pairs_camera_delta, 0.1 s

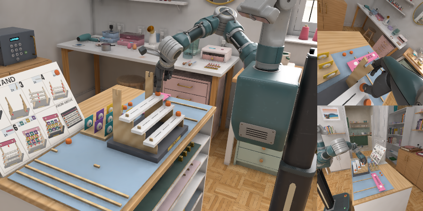R -3 -81 1283, -14 90 42, -4 -42 90, 31, tips 15 24 124, 24 70 126, 6 70 125, -10 40 66, -22 39 59. Base. Camera 624, 4 -91 -40

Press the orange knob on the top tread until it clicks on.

position x=+0 y=+6 z=+3 grip=+1 thumb thumb_x=+0 thumb_y=+0 thumb_z=+0 index index_x=+0 index_y=+0 index_z=+0 middle middle_x=+0 middle_y=+0 middle_z=+0 ring ring_x=+0 ring_y=+0 ring_z=-1 little little_x=+0 little_y=+0 little_z=+0 | base forward=+0 left=+0 turn_left=+0.0
